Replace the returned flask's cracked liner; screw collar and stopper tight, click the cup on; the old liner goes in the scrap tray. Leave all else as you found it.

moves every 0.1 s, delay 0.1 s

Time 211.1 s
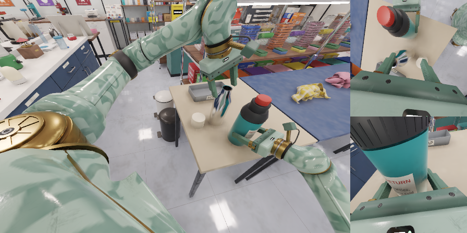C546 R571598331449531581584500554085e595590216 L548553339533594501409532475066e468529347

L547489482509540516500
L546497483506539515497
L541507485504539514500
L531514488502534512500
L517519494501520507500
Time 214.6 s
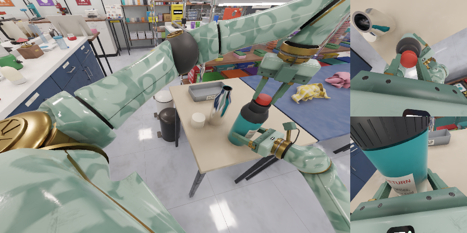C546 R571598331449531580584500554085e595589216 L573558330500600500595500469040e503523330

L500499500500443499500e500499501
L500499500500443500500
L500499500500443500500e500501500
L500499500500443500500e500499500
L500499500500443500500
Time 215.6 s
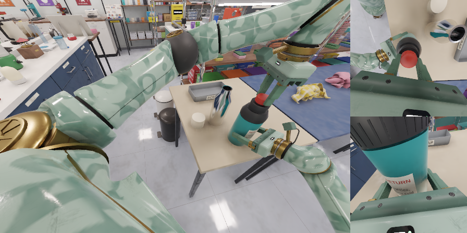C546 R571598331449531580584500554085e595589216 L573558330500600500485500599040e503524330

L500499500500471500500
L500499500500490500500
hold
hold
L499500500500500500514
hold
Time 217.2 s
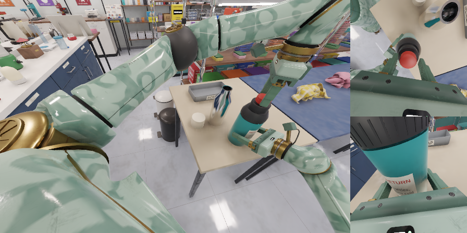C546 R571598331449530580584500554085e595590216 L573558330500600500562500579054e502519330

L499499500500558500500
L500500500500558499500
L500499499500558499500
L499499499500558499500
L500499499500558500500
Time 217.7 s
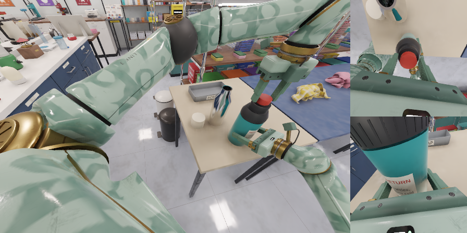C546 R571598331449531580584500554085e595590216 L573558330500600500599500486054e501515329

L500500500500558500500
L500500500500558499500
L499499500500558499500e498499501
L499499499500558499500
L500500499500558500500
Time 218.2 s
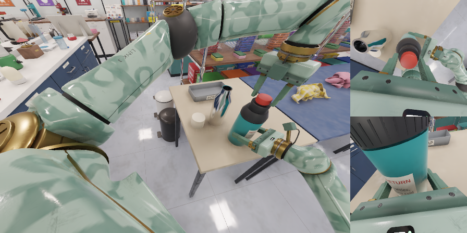C546 R571598331449531580584500554085e595590215 L573558330500600500538500408054e501513329

L500499500500558500500
L499499500500558499500
L499499500500551499500
L499499499500530500500
L500500499500511500500
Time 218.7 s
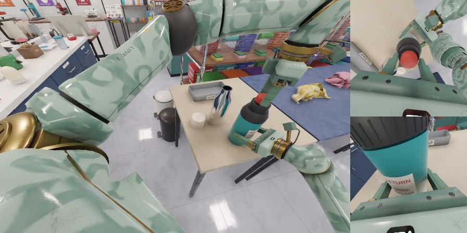C546 R571598331449531580584500554085e595590215 L573558330500600500446500416054e501511328

hold
L500500500500500500460
L500499500500499500460
L500499500500499500490
L499499500500500500490
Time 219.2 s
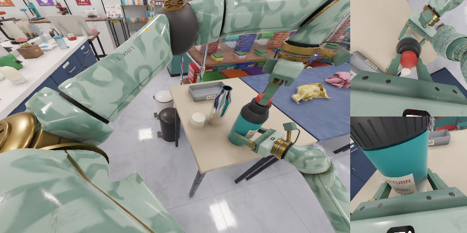C546 R571598331449531580584500554085e595589216 L573558330500600500443500418040e501511328

L499499500501493500490
L500499500501472500500
L500499500500453500500
L500499500500444500500
L499499500500442500500
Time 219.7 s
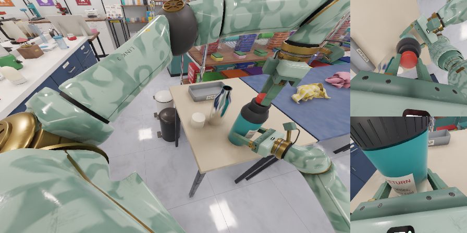C546 R571598331449531580584500554085e595589216 L573558330500600499485499401040e501512328

L500499500500442500500
L500499500500442501500e502507501
L500499500500442501500
L499499500500442501500
L499499500500442500500
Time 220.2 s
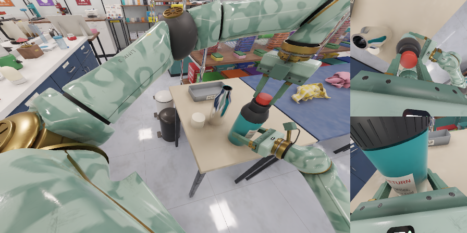C546 R571598331449531580584500554085e595589216 L573558330500600500584499446040e501515329

L499499500500442501500
L500499499500442501500
L500499499500442501500
L499498500500442501500
L499497500500442500500e502509501
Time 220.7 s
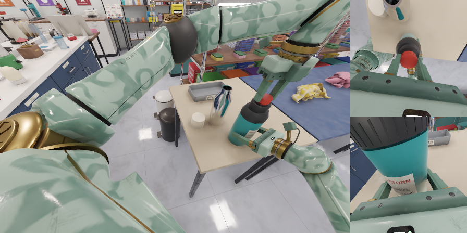C546 R571598331449531580584500554085e595589216 L573557330500600500589500545040e501517330

L499497500500442500500
L500496499500442500500
L500496499499442500500
L500495499499442500500
L499495499500442500500
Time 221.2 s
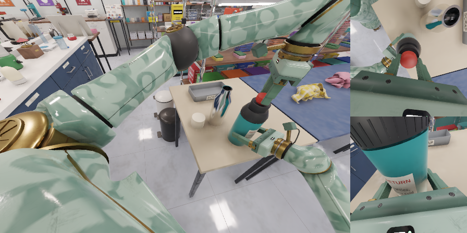C546 R571598331449531580584500554085e595589216 L573558330500600500516500599040e503522330

R499500499 L499495499500449500500
L499498499500470500500
L500500500
hold
hold
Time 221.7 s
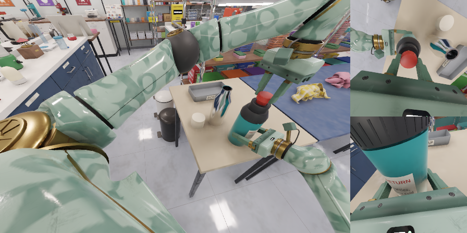C546 R571598331449531580585500553085e595590215 L573556330500600500459500591040e503522330

hold
L499490500
L497481501500501500500
L489475506500508500500
L478477512500516500500
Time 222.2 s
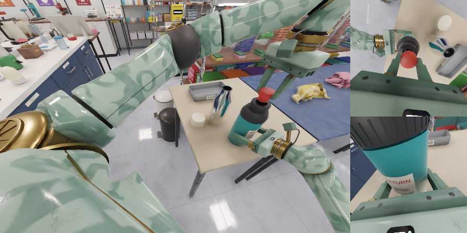C546 R571598331449530581584500554085e595590216 L571550331500600500464500593040e502518329

L466489519500519500500
L457504525500519500500
L454513528500518500500
L454516527499517500500
L456518528500518501500
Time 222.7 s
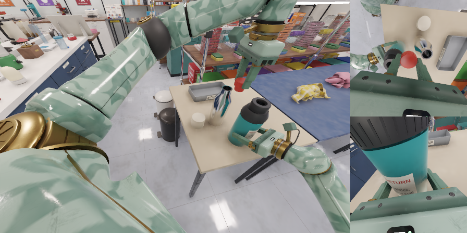C546 R571598331449531580584500554085e595590215 L551551343501600500496500600040e481519342

L459522529500519501500
L465528530500519501500
L472534531500519500500
L481539531500519500500
L488542531500518500500
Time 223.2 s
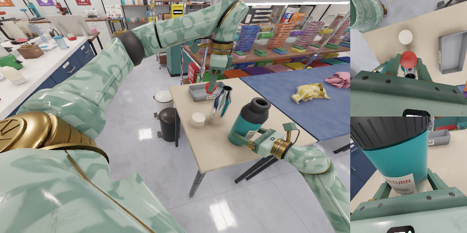C546 R571598331449531580584500554085e596590215 L534567359500600499530501595040e464527348

L495544530501518500500
L498545529501517499500
L500546527501517499500
L500547525501517500500
L500547520501517500500
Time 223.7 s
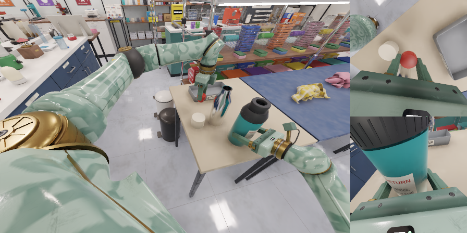C546 R571598331449531580584500554085e595590215 L533591374500600499558501581040e465538348

L500544513501515499500
L501536505501509499500
L501526501
L501518500500500500500
L500513499
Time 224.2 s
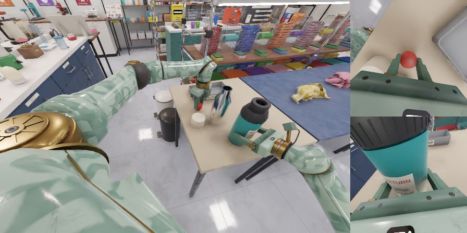C546 R571598331449531580584500554085e595590215 L533610378500600500569500572040e467547347

L500507499
hold
hold
L500500500500500500500
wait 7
L500499500500500500524
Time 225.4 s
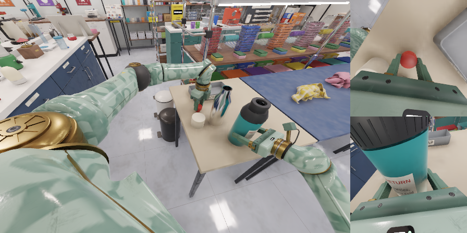C546 R571598331449531580584500554085e595590216 L533610378500600500569500572040e467548347

hold
hold
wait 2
L499498499
L499496499
L499490499
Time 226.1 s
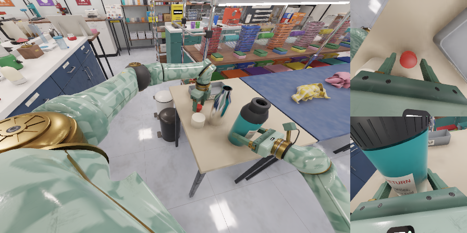C546 R571598331449531580584500554085e595589215 L533610378500600500569500572064e467547347

L500484499500500500505
L500474499500513500500
L499464500500533500511
L499456500500547500500
L499453499500553500516
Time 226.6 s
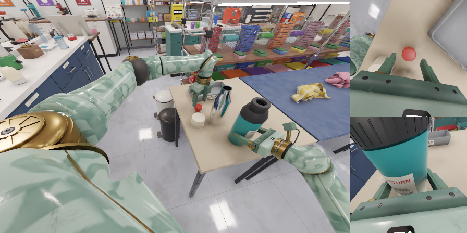C546 R571598331449531580584500554085e595590215 L533597378501600500588500548064e466538348

L500452499500555500500
L500452500500555500505
L500453500500554500500
L500453499501555500505
L502457496501555500500
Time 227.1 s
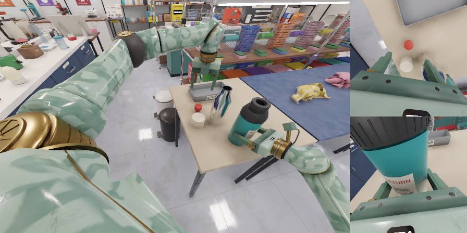C546 R571598331449531580584500554085e595590215 L533572377500600500589500455090e467522346

L505462492500555500503
L510469486500555500500
L515475482500555500500
L519483476500555500500
L524490471500555500504
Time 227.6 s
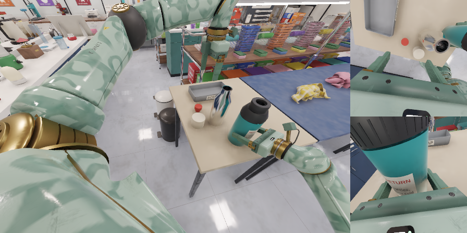C546 R571598331449531580584500554085e595590216 L538556371500600500511500401093e473511342

L527495467500554500500
L529498464500554500500
L529499463500554499500
L529499463499555499504
L530499463499555500500
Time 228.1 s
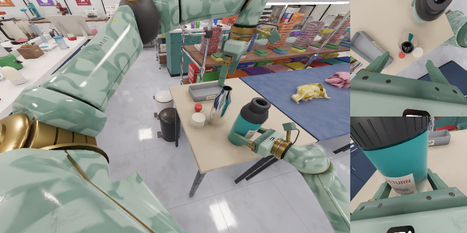C546 R571598331449531580584500554085e595590216 L554554352500600500418500443101e484507337

L530499464500554500500
L530500463500554499500
L529500464500554499503
L525504468500553499500
L520511475500550499500
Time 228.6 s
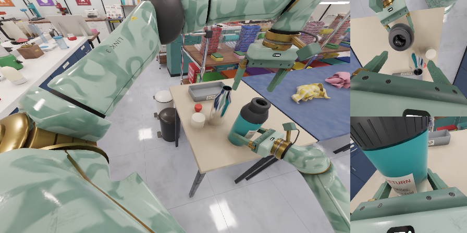C546 R571598331449531580584500554085e595590216 L568554335500600500404500527104e497506328

L512520485499536500500
L505528494500517500500
L500533499
L499532499
L499526499
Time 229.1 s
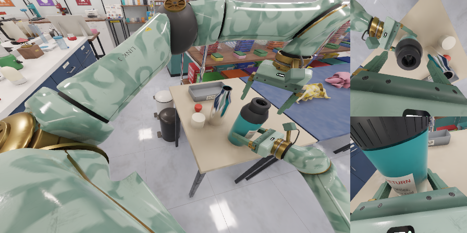C546 R571598331449531580584500554085e595590215 L573569330500600500424500564104e500513329

L500519499
L500512500
hold
hold
L499499499
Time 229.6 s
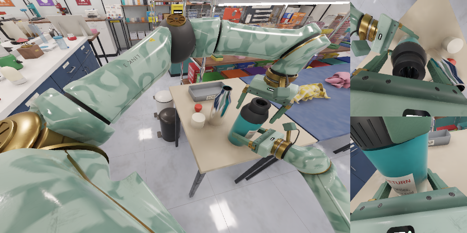C546 R571598331449531580584500554085e595590216 L573575330500600500423500564104e500516330

hold
L499499500500500500460
L500499500500500500460
L500499500500500500460
L500499499500500500490
L499499499500500500490
L499499499500486500490e500505502
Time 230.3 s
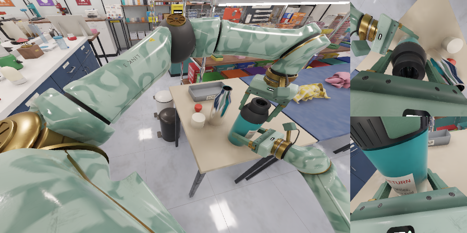C546 R571598331449531580584500554085e595590215 L573574330500600500423500564084e500516330

L499499500500464500500
L500499500500448500500
L500499500500443500500
L500499499500443500500
L500499499500443500500
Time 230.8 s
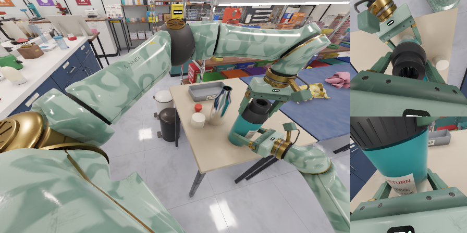C546 R571598331449530580584500554085e595590215 L573575330500600500400500497084e500519331

L500499499500443500500
L500499500500443500500
L500499500500443500500
L500499500500443500500
L500499499500444500500
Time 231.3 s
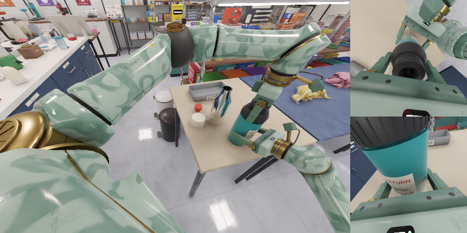C546 R572598331449531580585500553085e595590216 L573574330500600500451500413084e500521332

L500499500500444500500
L500499500500444500500e500508502
L500499500500443500500
L500499500500443500500
L500499500500443500500
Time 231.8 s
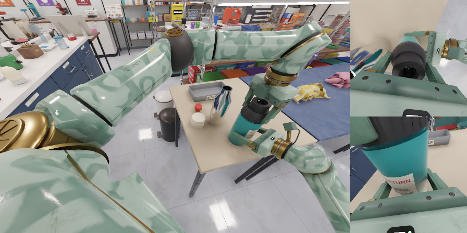C546 R571598331449531580585501553085e595589216 L573574330500600500548500412084e500523332

L500499500500443500500
L500499500500444500500
L500499500500443500500
L500499500500443500500
L500499500500444500500e501511501
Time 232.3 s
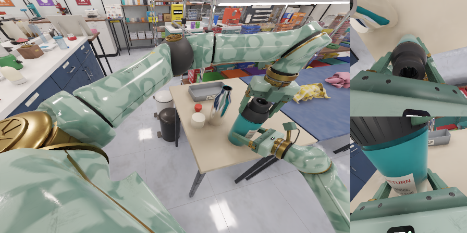C546 R571598331449531580584500553085e595589216 L573574330500600500600500495084e501526333

L500499500500444500500
L500499501500443500500
L500499501500443500500
L500499500500443500500
L500499500500443500500
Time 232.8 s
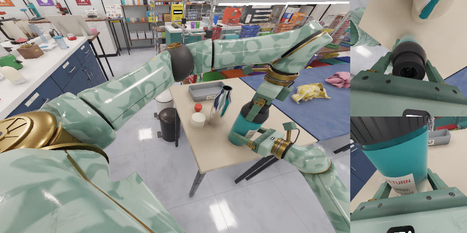C546 R571598331449531580584500554085e595589216 L573574330500600500548500588084e501531333

L500499500500443500500
L499498500500443500500
L499499500500458500500
L500499500500480499500
L500499500
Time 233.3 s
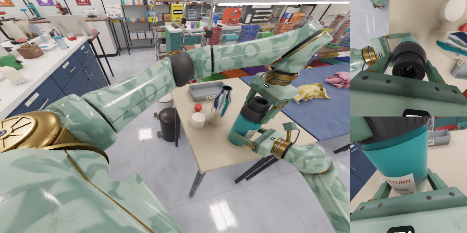C546 R571598331449531580584500554085e595589216 L573574330500600500473500596084e502534332

hold
L500499500500500500515
hold
hold
hold
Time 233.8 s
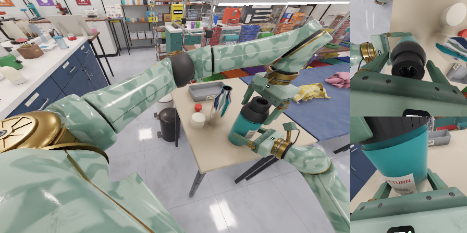C546 R571598331449530580584500554085e595590215 L573573330500600500471500596099e502534332

hold
L499499499500514499500
L499499499500536499500
L499499500501551500500
L500499500501556500500e500493499
L500500499500557500500
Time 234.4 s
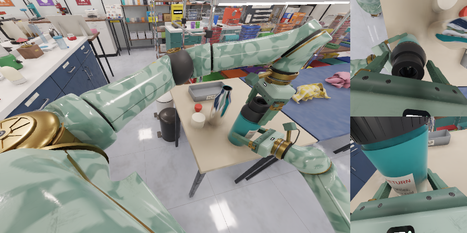C546 R571598331449531580584500554085e595589215 L573573330500600500523500597099e501531333

L500500499500557500500
L499499500500556500500
L499499500500556499500
L499499500500556499500
L499500499500556500500
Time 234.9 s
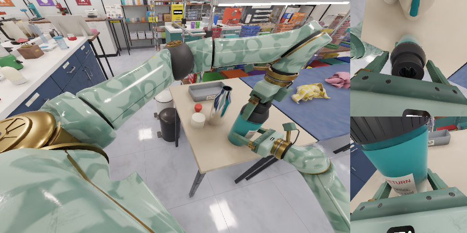C546 R571599331449531580584500554085e595590216 L573574330500600500595500531099e501528333

L500499499500556500500
L500499499500556499500
L500499500500556499500
L499499500500556500500
L500499499500557500500
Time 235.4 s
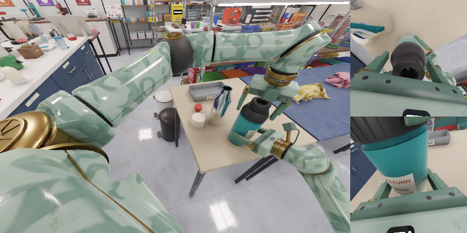C546 R571599331449531580584500554085e595590215 L573574330500600500570500429099e501523332

L500499499500557499500e499497500
L499500499500557499500
L499500500500556499500
L500499500500542500500
L500499500500520500500
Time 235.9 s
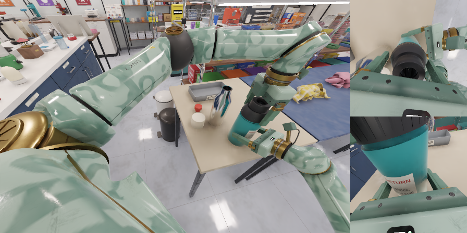C546 R571598331449531580584500554085e595590215 L573574330500600500482500402099e500521332

hold
L499499499500500500460
L499499499500500500460
L499499499500500500460
L500499500500500500490
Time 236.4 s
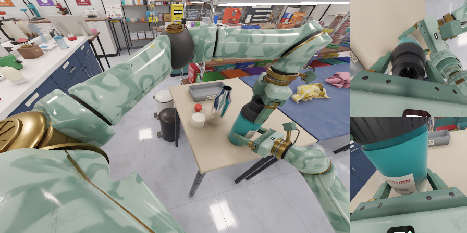C546 R571598331449531580584500554085e595590216 L573574330500600499478499403085e500521332

L500499500501499500490
L500499500501486500490
L499499500500464500500
L499499500500449500500
L500499500501444500500
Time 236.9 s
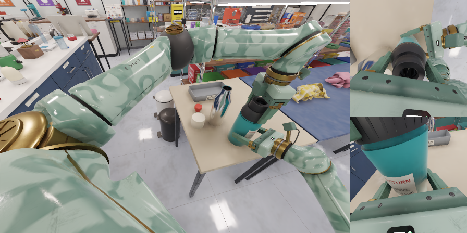C546 R571598331449531580584500554085e595589216 L573574330500600499520499402085e500522332

L500499500500443501500
L500499500500443501500e500510501
L499499500500444500500
L499499500500444500500
L500499500500444501500
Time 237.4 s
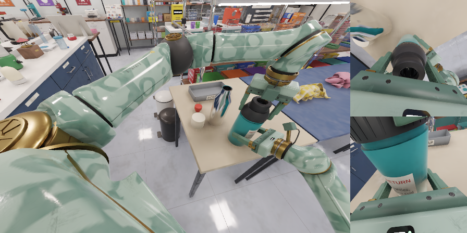C546 R571598331449531580584500554085e595589216 L573573330501600500597499475085e500526333

L500499499500443501500
L500499499500443501500
L499499499500444500500
L500499500500444500500
L500499500499444500500
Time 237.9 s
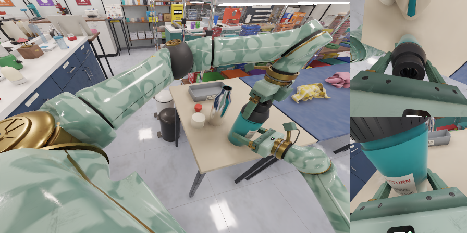C546 R571598331449531580584500554085e595589216 L573573330500600500579500562085e501529333

L500499500499443500500
L500499499500443500500
L500499499500444500500e503512499
L500499500499444500500
L500499500499457499500
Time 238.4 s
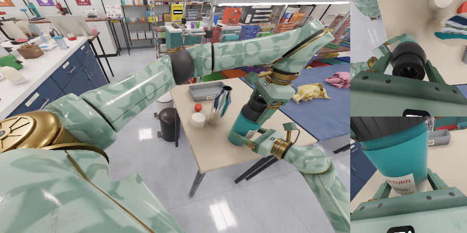C546 R571598331449531580584500554085e595589216 L573573330500600500489500599085e502534332

L500499500500479499500
hold
hold
L501499500500501499514
hold
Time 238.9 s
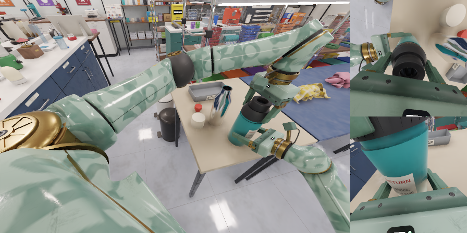C546 R571598331449531580584500554085e595589216 L573573330500600500471500596097e502534332

hold
hold
L499499499500505500500
L499499499500525500500
L499499500500545500500
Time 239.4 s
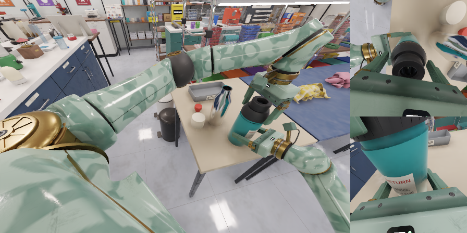C546 R571598331449531580584500554085e595590215 L573573330500600500485500599099e502534333

L499500500500555500500
L500500500500556500500
L500499499500556500500
L499499499500556500500
L499499500500556499500
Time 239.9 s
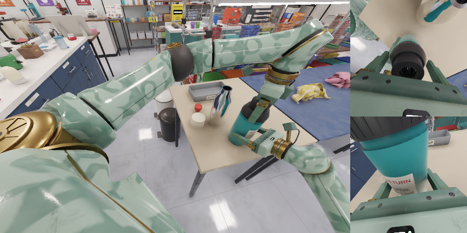C546 R571598331449531580584500554085e595590215 L573573330500600500575500566099e501529333

L499499500500557499500
L500499500500556500500
L500499499501556500500
L500500499500557499500
L499499500500557499500e500496500
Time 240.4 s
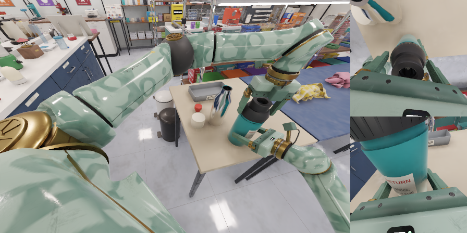C546 R571598331449531580584500554085e595590216 L573573330500600500596500471099e500524332

L499499500500556500500
L499500499500556500500
L500500499500556499500
L500499500500556499500
L499499500500556499500
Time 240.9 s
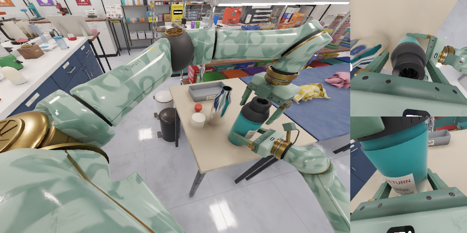C546 R571599331449531580584500554085e595590216 L573573330500600500526500404099e500522332

L499499499500552500500
L500499499500532500500
L500499500500512500500
hold
L499499500500499500460
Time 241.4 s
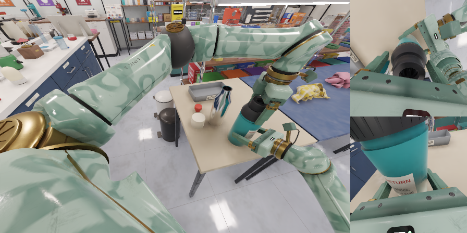C546 R571599331449531580584500554085e595590216 L573573330500600500478500403099e500520331

L499500499500499500460
L500500499500500500460
L500500500501500500490
L500500500501495500490
L500500500500475500490
